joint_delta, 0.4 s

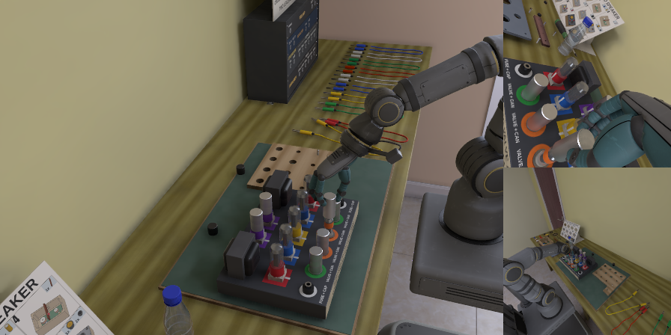R joints -25 -20 2 133 11 30 -15, 358 183 153, 1 0 -100, 82 57 1, 19, tips 13 23 104, 18 55 105, 3 55 105. Torso joints 460. Base. Camera 194 988 781, 32 -77 -55, -94 -35 -5

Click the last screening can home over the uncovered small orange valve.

R491520493536513442484485t501510497i500493498m500497499 B500500500
